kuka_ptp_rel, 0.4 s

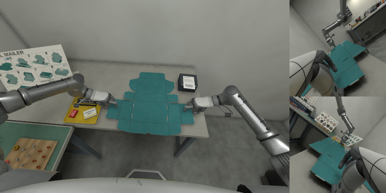R joints 16 43 -20 92 102 -73 -76, 526 -248 30, 0 37 -93, 2 93 37, 29, tips 14 18 123, 17 80 124, 7 47 80, -11 43 71. L joints 39 59 -62 88 134 -50 -92, 533 237 29, 0 -36 -93, 1 93 -36, 30, tips 14 -18 123, 17 -80 124, 7 -47 80, -11 -44 71. Torso joints 820. Base. Head 3 53. Camera 129 5 709, 59 3 -80, 6 -100 0

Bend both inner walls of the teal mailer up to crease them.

R: PTP_REL {A1 0.30, A2 0.50, A3 0.59, A4 3.48, A5 0.60, A6 0.22, A7 3.53}
R: GRIP(14.3)
R: SET_thumb({thumb_x 0.5, thumb_y 2.8, thumb_z -0.4})
L: PTP_REL {A1 0.66, A2 1.45, A3 0.76, A4 3.73, A5 0.31, A6 1.08, A7 2.85}
L: GRIP(14.4)
L: SET_thumb({thumb_x 1.0, thumb_y -1.5, thumb_z -0.1})
